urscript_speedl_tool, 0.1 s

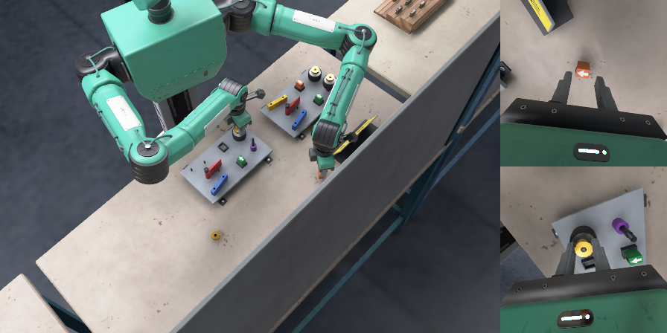R -122 1473 947, 1 100 -1, 57 -1 -82, 27. L 152 1494 800, 0 100 0, 13 0 -99, 38. Camera 2420, -5 88 48, 100 6 0

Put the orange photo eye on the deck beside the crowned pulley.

speedl(in_tool([0.000, 0.000, 0.000, 0.00, -0.01, 0.91]), a=5) # right
rq_move(201) # right
speedl(in_tool([0.000, 0.000, 0.000, 0.00, 0.00, 0.00]), a=5) # left
rq_move(166) # left
